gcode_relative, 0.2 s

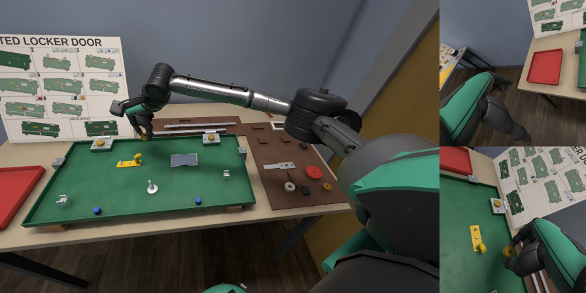R 590 -63 121, -1 0 -100, 89 45 -1, 11, tips 15 28 124, 16 63 126, 7 45 62, -10 43 56, -22 42 50. L 399 399 260, 1 0 -100, -94 -34 -1, 96, tips 15 12 123, 21 -106 124, 4 -106 125, -13 -107 122, -28 -104 102. Base. Head -30 40. Camera 118 -42 497, 60 -38 -70, -49 -87 5

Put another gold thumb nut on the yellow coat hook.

T1 G91 G1 X-0.1 Y44.0 Z-1.7 A-0.2 B0.0 C-1.4 S0.0
